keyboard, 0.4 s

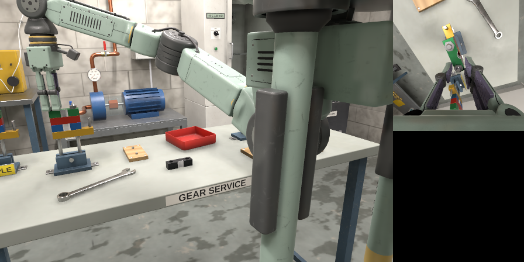R -393 136 754, 0 100 0, 6 0 -100, 27. Base. Camera 336, -1 29 96, 100 2 0

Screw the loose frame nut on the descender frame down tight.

> a2 w3 q48
